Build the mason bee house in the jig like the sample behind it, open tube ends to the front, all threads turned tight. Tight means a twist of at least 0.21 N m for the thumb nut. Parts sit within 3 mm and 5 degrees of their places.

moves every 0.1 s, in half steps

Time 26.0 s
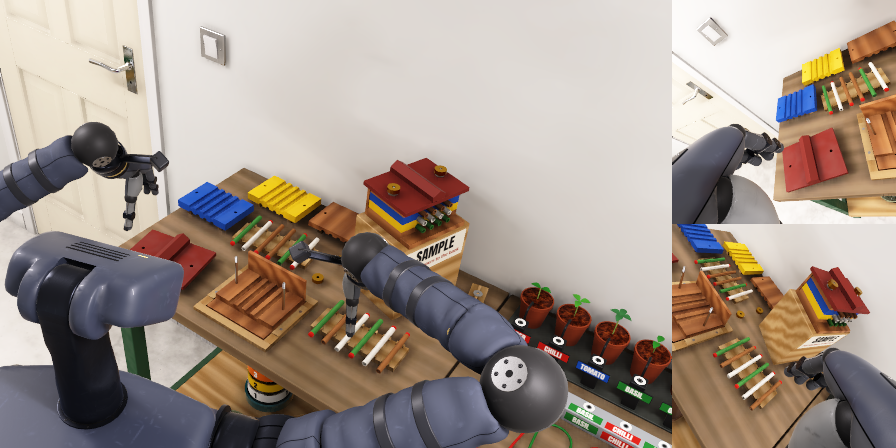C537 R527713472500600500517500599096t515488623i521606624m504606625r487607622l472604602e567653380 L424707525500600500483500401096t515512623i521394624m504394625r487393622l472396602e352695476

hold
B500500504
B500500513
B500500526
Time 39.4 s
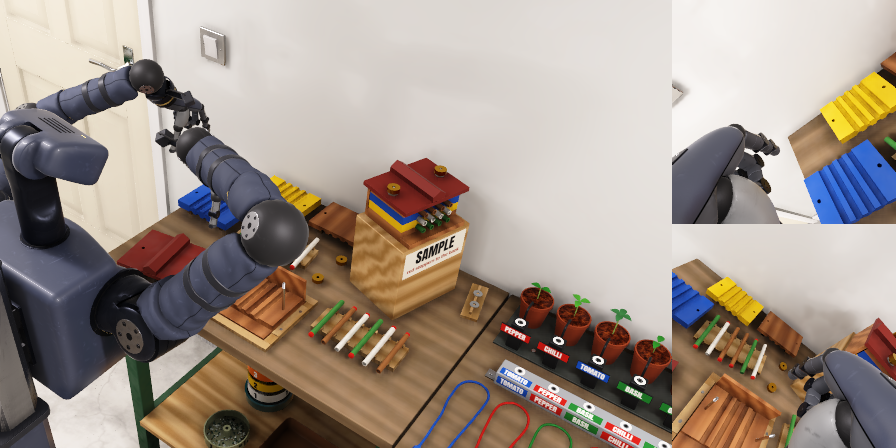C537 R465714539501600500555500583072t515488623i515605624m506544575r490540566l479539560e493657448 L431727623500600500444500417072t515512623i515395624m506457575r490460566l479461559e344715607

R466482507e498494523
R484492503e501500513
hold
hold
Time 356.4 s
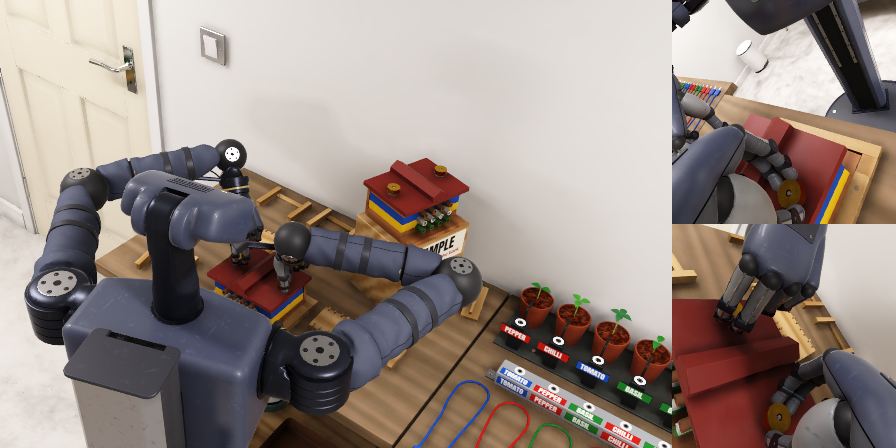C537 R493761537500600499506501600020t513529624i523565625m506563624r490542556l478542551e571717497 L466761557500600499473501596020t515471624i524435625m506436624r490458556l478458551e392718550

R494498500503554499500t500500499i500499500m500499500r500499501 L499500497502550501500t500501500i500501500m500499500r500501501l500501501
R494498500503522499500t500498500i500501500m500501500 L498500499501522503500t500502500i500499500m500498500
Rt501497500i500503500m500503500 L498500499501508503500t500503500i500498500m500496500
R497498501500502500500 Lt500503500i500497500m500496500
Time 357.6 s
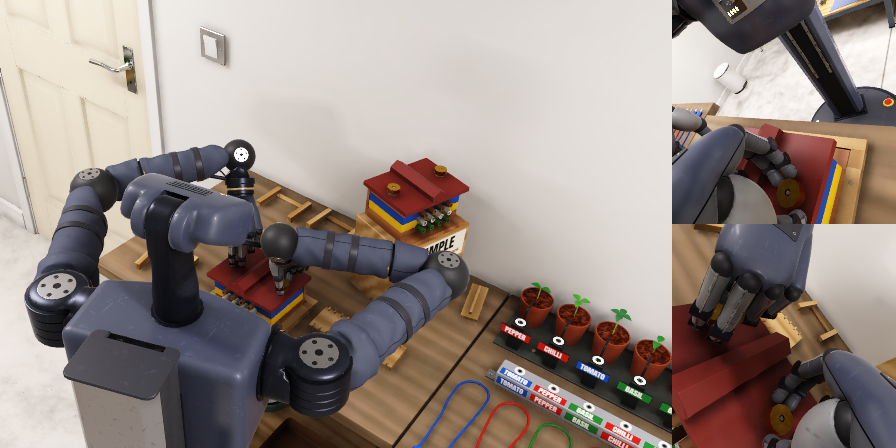C537 R492761537501600499508501600030t514524624i523569625m506569625r490540563l479539556e570718498 L465761557500600500474500597030t515476624i524431626m506430625r490459564l478460557e392718550

R503500499500398500500r500500502 L498500499500404500500r500500502l501500502
R501498498502400501500r500500502l500500502e549498437 L500498500500406500500r500501501e447502489
R500500500501406503500r500500502 L500500500501410498500e424488476
R501498503499410502500l500500502 L498500499501414498500l500500501
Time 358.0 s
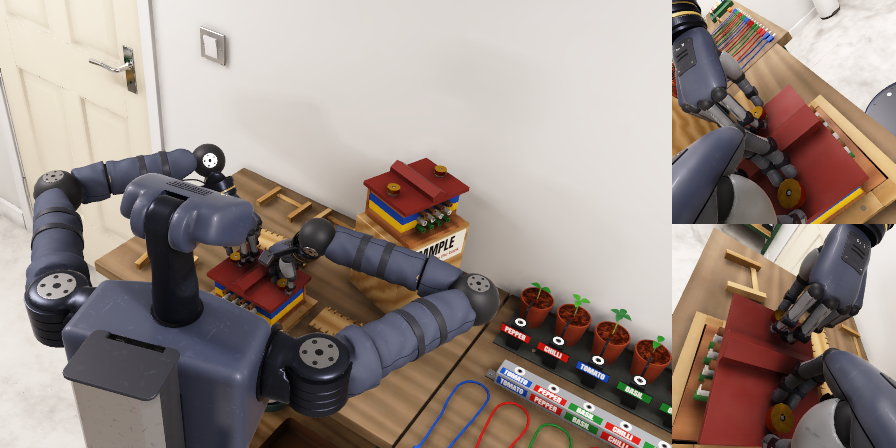C537 R493761537501600500439501580031t514524625i523570626m506569626r490540565l478539559e581718485 L465761557499600500419499558030t515476624i524431626m506430625r490460566l479460559e375717546

R499500502499410502500 L498498499501416498500
R500502500499410502500e490528511 L498502499500416500500e454464475
R502498501501412503500 L500498500500416500500
R500500500499412502500 L500498500501418498500e478448479
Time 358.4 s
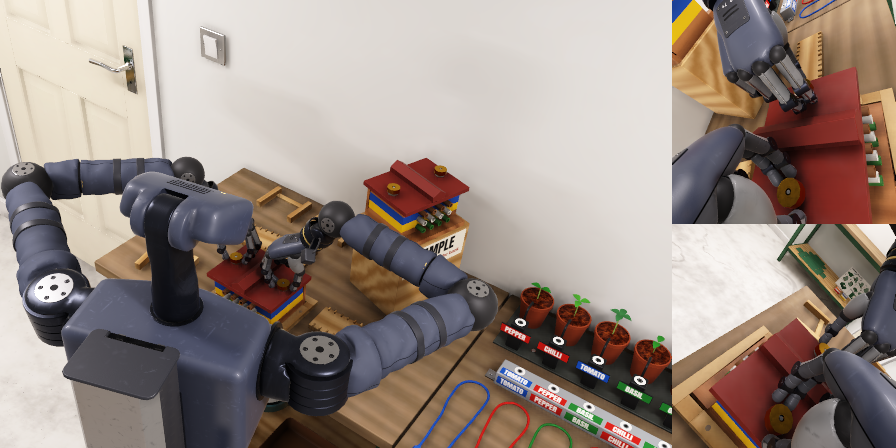C537 R493761537500600500404501527031t514524625i523570626m506569626r490540566l478539560e580722487 L465761557499600500400499500030t515476624i524431626m506430625r490460566l479461559e364710541

R500498500500414500500 L501498498501422498500
R498500499500416500500 L498500499500422500500e503478497
R500500500500412500500 L500500500500418500500e515518512
R500502500500408500500t501503500i500497500m500498500 L502500501500412500500t500498500i500503500m500502500e532532523
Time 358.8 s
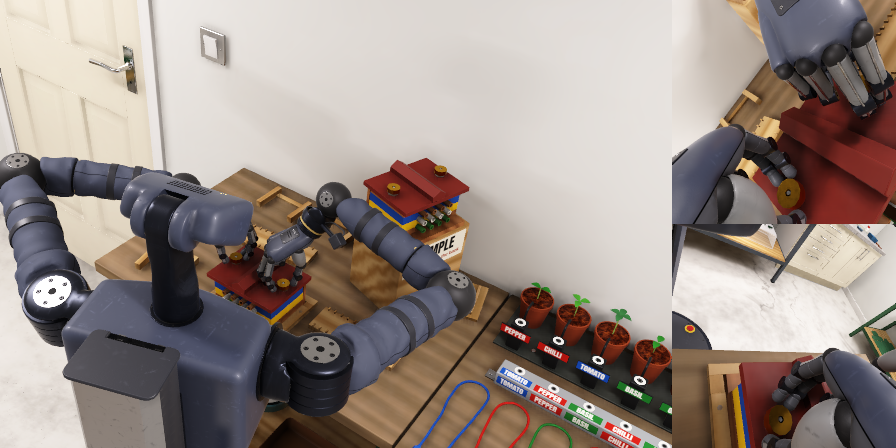C537 R493761537500600500407500464031t514524625i523570626m506569626r490540566l478539560e571726497 L465761557499600500417499445030t515476624i524431626m506430625r490460566l479461559e364705540

R499500502500428500500t501511500i500493500m500489500 L501498503501430498500t500490500i500506500m500510500
R500500500500460500500t500506500m500492500 L502498501501460498500t500489500m500511500
R501498498500492500500t500500499i500493499m500494499 L501498498500492500500t500501500i500506500m500506500
R501500498501516498500t500505498i500497499 L502500501499516502500t501497499i499502499m500501499
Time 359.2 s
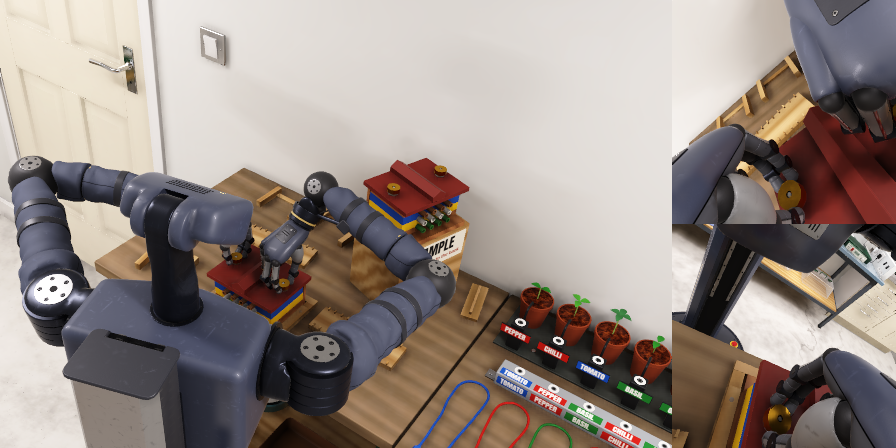C537 R493761537500600499424499435022t515526625i523564626m507563626r490540566l478539560e564726503 L465761557500600500439500421021t514473625i524435626m506438626r490460566l479461559e369708542

R500500500501540498500t501512497i500497499m500497498r500500499l501500499 L502502501499542502500t502492498i499504499m500503498l500500499e478498490
R500500500500560500500t502516497i500496499m500495498r500500497l501500497 L501500498500568500500t501486497i499505498m500504498r500500497l500500497
R501498498502570501500t503516496i499495498m499494497 L499500497500582500500t500485496i499506498m500504498l501500497
R501498498502570501500r500500497l501500497 L501500498500584500500i499507498m500505498r500500497
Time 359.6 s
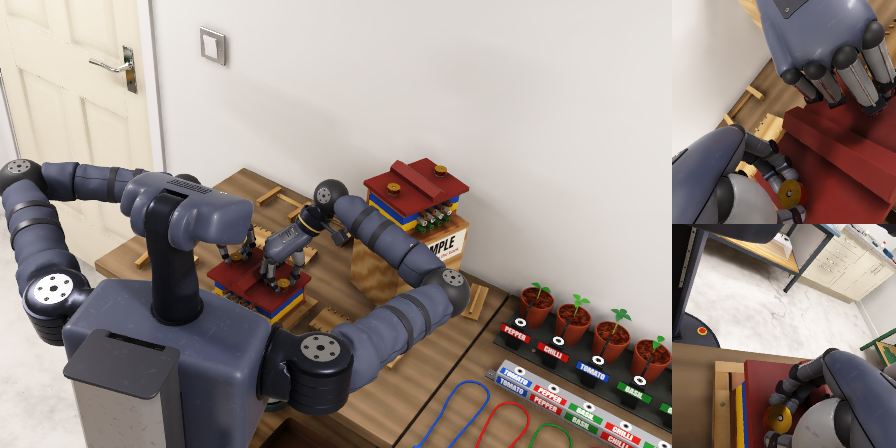C537 R493761537501600500405500468020t514528625i524563626m507563626r490540563l479539557e571726496 L465761557499600500411499454020t516472625i524436626m506438625r490460563l479460557e363709540

R501500498500570500500r500500497l501500498 L500500500500582500500r500500497l501499498
R499498497500572500500l500500498 L500498500501586498500l500500498e517550513
R499498497500576500500i499494499r500500497l500500498 L501498498500592500500t497491498i499506499m500504499r500500497l500500498
R498498499502582501500e526470463 L499500497498582499500t498495499i499503499m500502499r500500499e544562520
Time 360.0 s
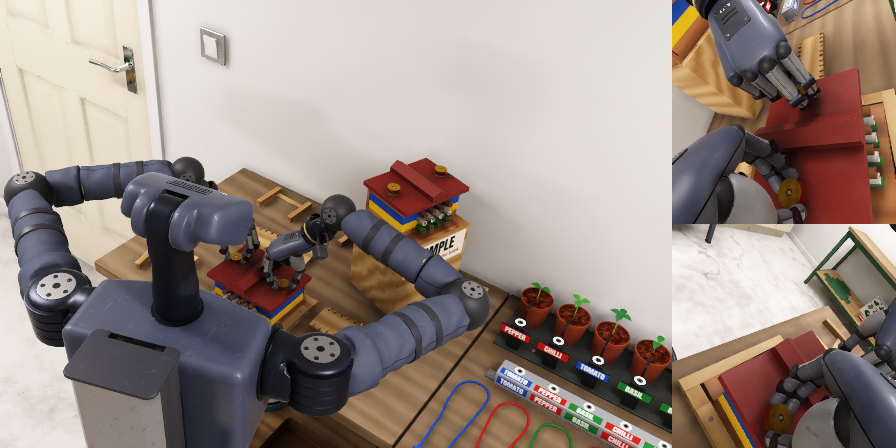C537 R493761537501600499402501521019t513529624i524563625m506563625r490540560l479539555e579724488 L465761557499600500401499515020t517471625i524435626m506438625r490460561l479460555e366717542

R499498497502588501500t505514497m500493498r500501497l500501498 L499500497501552498500t499500500i500501500m500501500r500500501l500500501
R499498497502576501500t503508498i499497499m500496499r500500499l500500499 L499500497501524498500t500501500i500499500m500499500
R498498499500546500500t500501500i500500499m500499500r500500501l500500501 Lt499502500i500497500m500497500
R498498499500522500500t501499500i500502500m500501500 Lt499503500i500496500m500496500
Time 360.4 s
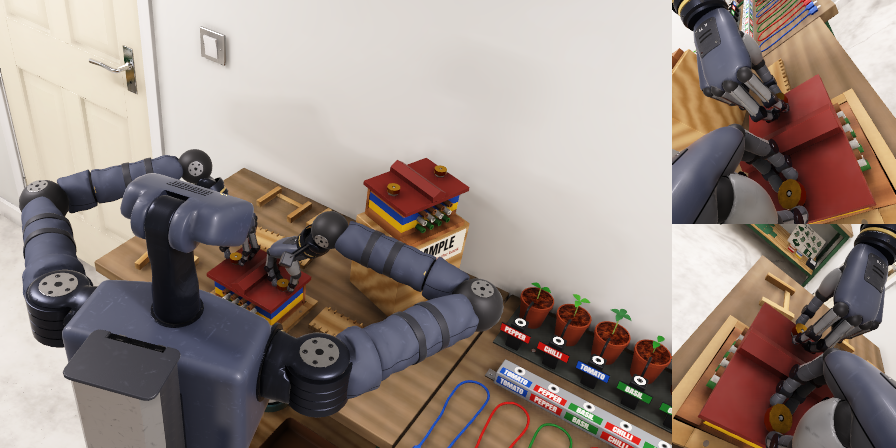C537 R493761537500600500425500566021t512528625i524564625m506564626r490540559l479540553e582719484 L465761557500600500408500539024t518474625i524434626m506436626r490460561l479460555e370723544

Rt501498500i500503500m500502499 Lt499504500i500496500m500494500r500500501l501500501
R500500500t501497499i500504500m500503499 Lt498503500r500500502l500500502
Rt501496499i500505500m500505499r500500502l500500501 Lt498501500m501497500r500499503l500501502
Rt501498500m500504500r500500503l501499502 Lr500500502l500501502
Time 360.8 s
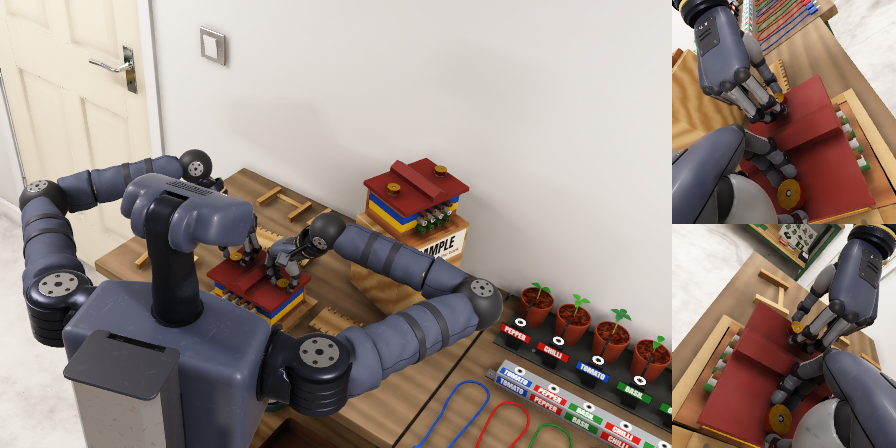C537 R493761537500600500427500569028t513524624i524568625m506568625r490540560l478540555e582719484 L465761557500600500408500539032t516477625i524430626m506430626r490460563l479460557e370723544

Rt502499500i500502500r500501503l501499503 Lr500500502l500500502
Rr500501503 Ll500500502
R500500500500490500500r500500502l500500502 L498500499500490500500
R499500502500476500500r499500502 L498500499500476500500
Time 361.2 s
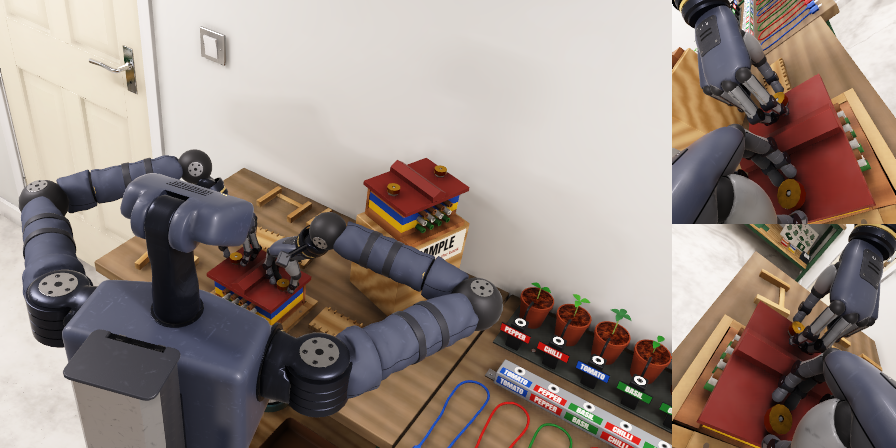C537 R493761537500600500425500567031t515523624i524570625m506570625r491541564l479539558e582719484 L465761557500600500407500536032t515477625i524430626m507430626r491460565l478461559e370723544

R499500502500454500500l500500501 L498500499500448500500r500500501
R500500500498434499500r500500501l500500501 L498500499499424502500
R500500500498426499500r500500501 L498498499500412500500
R500500500499426502500 L500498500500412500500
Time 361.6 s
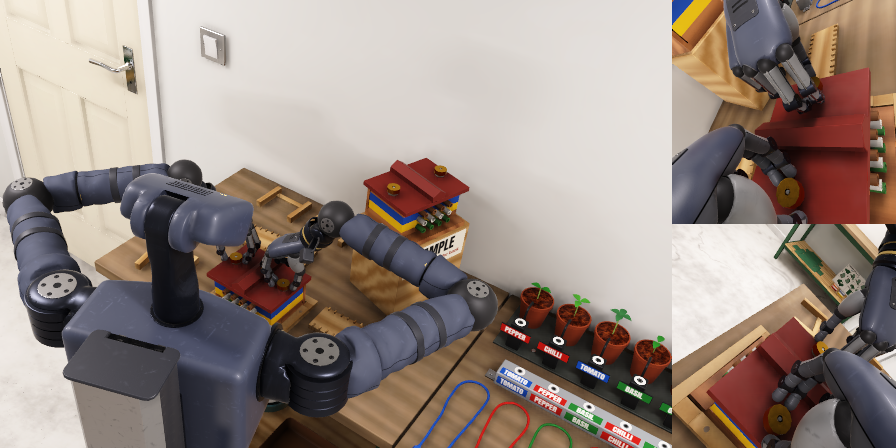C537 R493761537501600499405501530031t515523624i524570625m506570625r490540565l479539559e580722487 L465761557499600500401499488032t515477625i524430626m507430626r491460566l478461560e363719541

R500500500500426500500 L501500498500414500500e500488500
R500500500500422500500 L503500499500408500500
R500500500502416501500 L502500501501406498500e539524521
R500502500500412500500e448506555 L501498503501432498500
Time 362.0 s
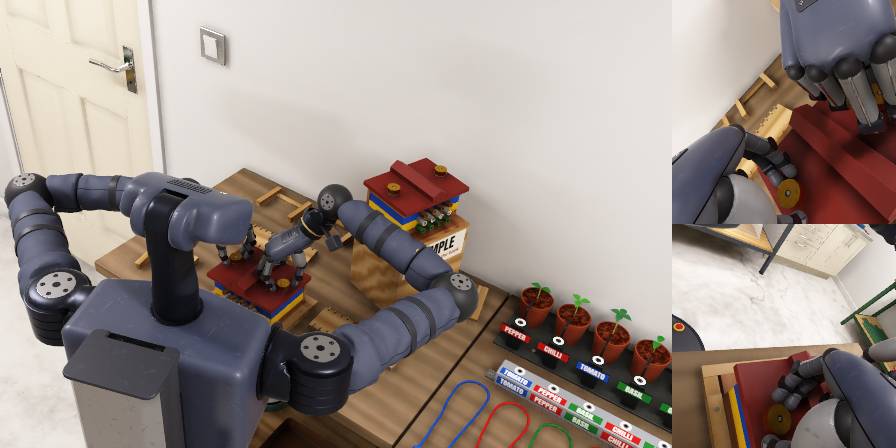C537 R493761537500600500404500473031t515523624i524570625m506570625r490540566l479539559e572726495 L465761557500600500429500430032t515477625i524430626m507430626r491460566l478461560e366719542

R499500502500416500500 L499498502500466500500t500493500i500506500m500505500
R497498501500442500500 L500498500502488501500i500507500m500511500
R498500499500470500500 L499502497t500493499i499507499m500506499
Lt500499499i499507499m500506499
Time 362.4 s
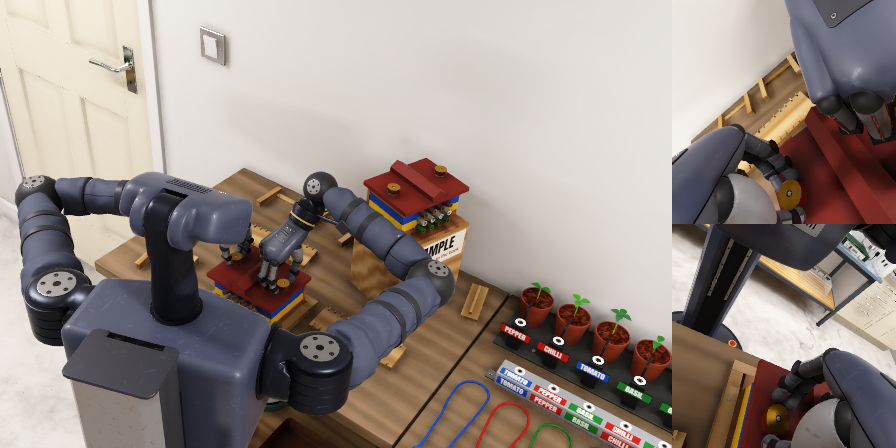C537 R492761537500600499425500434031t515523624i524570625m506570625r490540566l479539559e564726503 L465761557500600501441501419021t515472625i524435626m507437626r491460566l478461560e369720544

Lt501491497i499505498r500500499
Lt502479494i499510497m499509497r500500498l500499498
Rt500507500i500492500m500492500 Lt504468488i498514495m499512494r500500497l501500497
Rt500511500i500488500m500488500 Lt504466487i497516495m499514493r500500497l501499497
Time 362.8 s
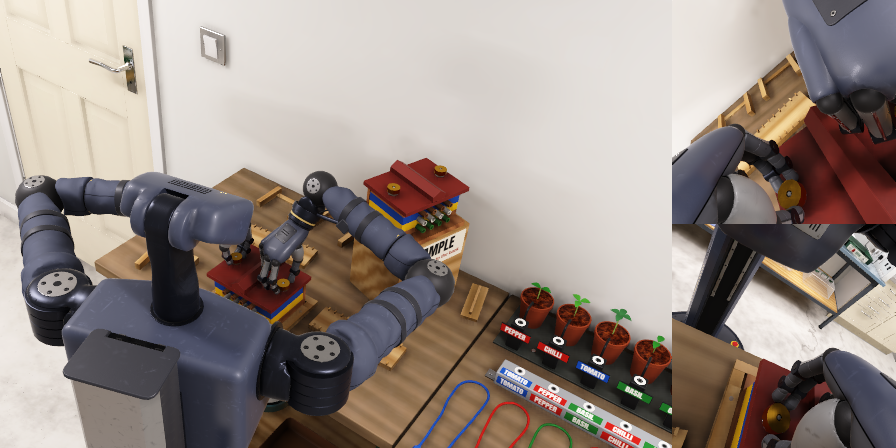C537 R492761537500600500425500434029t515525624i524568625m506569625r490540566l479539559e564726503 L465761557500600500441500420018t515471624i524437625m506439625r491460564l479460558e369720544

Rt500511500i500490500m500490500 Li497516494r500500497l501499497
Rt501506498i499499498m500500498r500500499 Lt504468487i497517494r500500497
Rt502518493i498494496m500496495r500500497l501501498 Lt504469487i498516494r500500497l500500498
Rt503523491i498491496m500493495 Lt504470488m499512494r499500497l500500498
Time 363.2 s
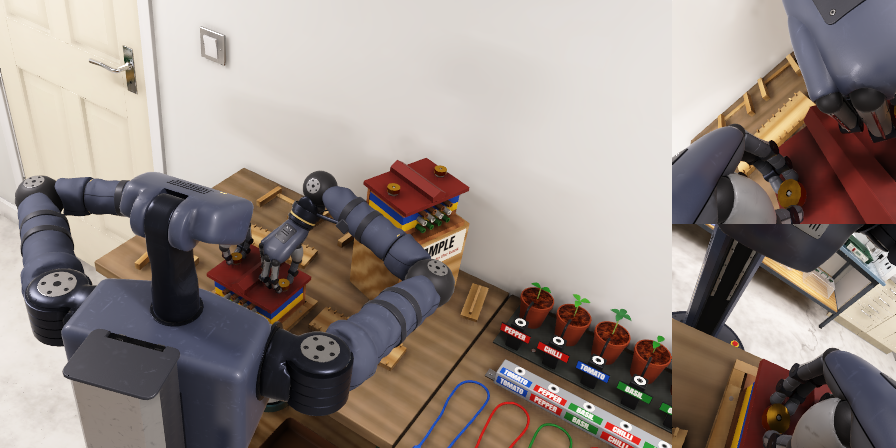C537 R493761537500600500425500434021t515529624i524565625m506564624r490540565l479539559e564726503 L465761557500600500441500420018t514470624i524437626m506439625r491460561l479460555e369720544

R501500498500506500500t502518494i498491497m500494497r500500497l501500497 Lt504471489i497515495l500500498
R499498497500516500500t502520493i498490497m500493497r500500497l500500498 Lt504472489i497514495r500499497l500499498
R499498497500540500500t503522492i498488496m499491497l500500498e528492476 L502498501500506500500t504472490m500511495r500499498l500499498
R498498499500574500500t504526490i498487496m499490496r500500497l500500498 L500500500500518500500t504473490
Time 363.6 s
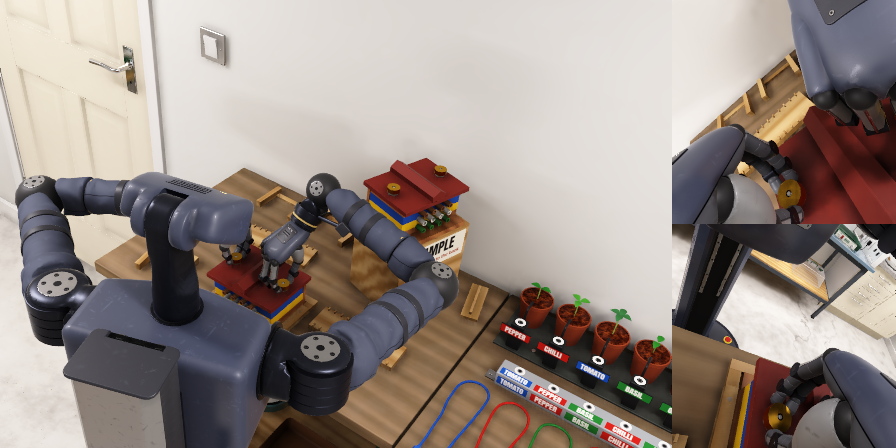C537 R493761537501600500416500445019t513530623i524564625m506563624r490540561l479539556e567726501 L465761557500600500439500421018t514471625i524437626m506439625r490460557l479459552e369720543

R498498499502596501500l501501498 L500500500500540500500m500510495r500499499l500499499
R499498497502604501500t507528489i497484495m500489496r500501497l501501498 L501500498499568502500
R499498497500602500500r500501497l500501498e547476443 L499500497500584500500
R499498497500598500500t511528489l500500498 L499500497498588499500t500473490i498517495r499498499
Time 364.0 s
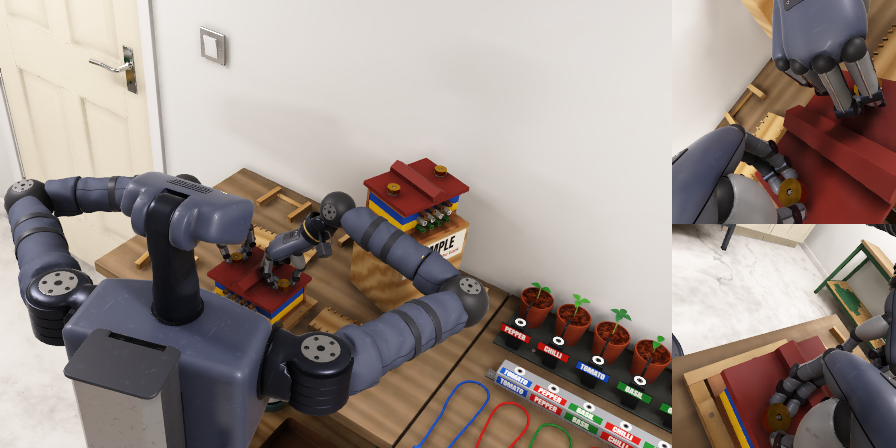C537 R493761538501600500401501514016t509531623i524562625m506561624r490541558l479541553e578723489 L465761557499600500412499453018t518470624i523435626m506440625r490459557l478458551e363721541

R499498497502594501500 L500500496498586499500t499472489i498517494m500510495
R499500497502592501500t514528489r500501499l500501499 L500500496500584500500
R497498497499586502500e502498501 L500500496500584500500
R497498497500562500500t517528489i497485495l500501499 L500500496500590500500t496473489i498519493m500509496
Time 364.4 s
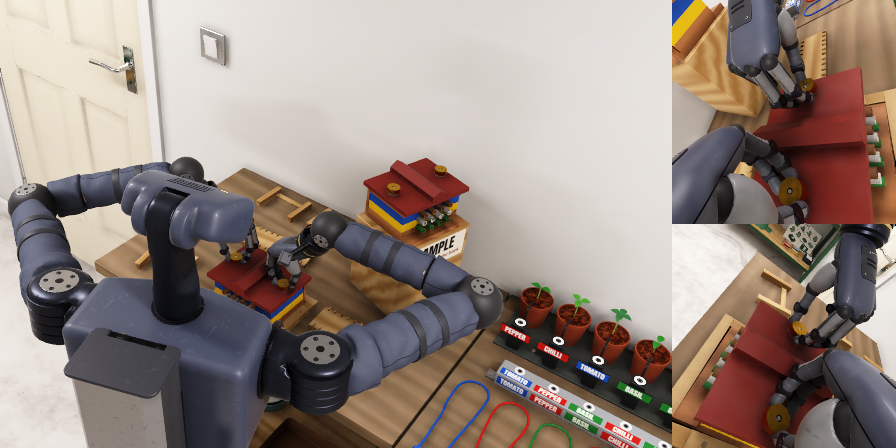C537 R493761538500600500431500572014t507532622i524562625m506560623r490542557l478541551e581719484 L465761558499600500401499513016t521469624i524435626m505441624r490457556l478458551e366724542

R497498497500532500500r499501499 L500498496500590500500
R497498497500512500500t519528489m500492497 L498498495500564500500t492473489
Ri497484494m500496499 L498500495500532500500
Rt517526489m500497499 L498500495500514500500t488472489m501504498
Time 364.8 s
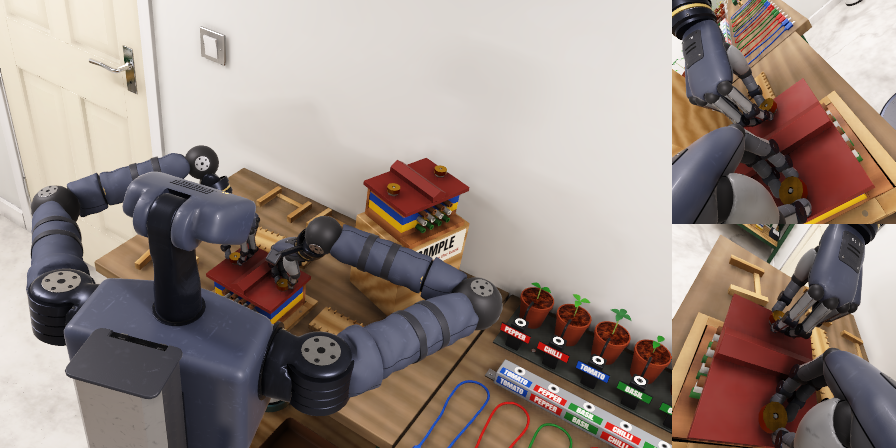C537 R494761538499600500442499581011t509534622i523563625m506556623r490543556l478542551e581720484 L465761557500600500416500555015t524469624i525435626m505443623r490457556l478458551e375727545

R491500495t517525490
Lt486473489i497518494
Rt518524490i499484494m500498499
Rt512518494i499488496m500499500 Lt493479493i497513496m500503499
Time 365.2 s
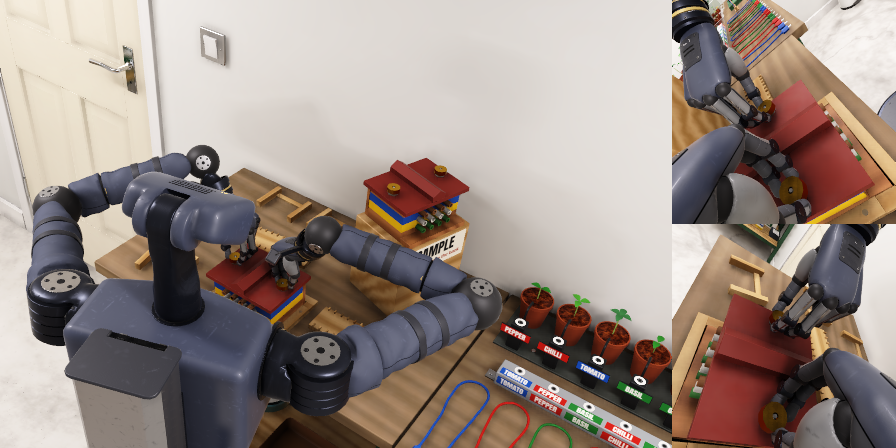C537 R494761538500600500442499581011t509533623i523563625m506556623r490543556l478542551e581720484 L465761557500600499417500556015t523470624i525435626m506443623r490457556l478458551e375727546

Rt505506499i499496499 Lt496493499i499505499m500501500
Rt500499500i499501500m500501500 Lt500501500i500499500m500499500
Rt500498500i499502500m500502500 Lt500502500i500498500m500498500
Rt501497500i500503500m500504500 Lt499503500i500497500m500496500
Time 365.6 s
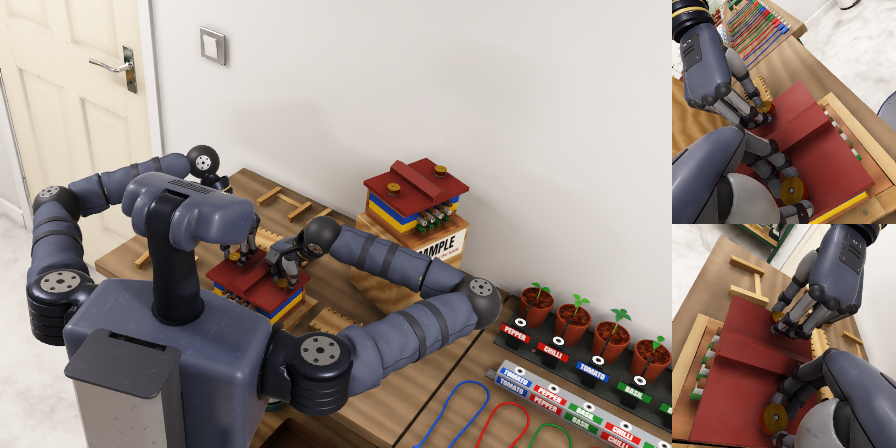C537 R493761538499600500442499581015t507531623i523564625m506558623r490543556l478542551e581720485 L465761557500600499417501556019t525472625i525433626m505443623r490457556l478458551e375727546

Rt502497500i500504500m500504500 Lt499503500i500496500m500495500
Rt506494501i500506500m500509501r500500503l500499504 Lt495505500m501489501r500502504l500502503
Rt509494501i501503500m501510501r500499504l500499503 Lt493503499i499498499m501489501r500501504l500501503
Rt508495501m501510501r500498507l501498506 Lt493501499m501492501r500502507l500501504
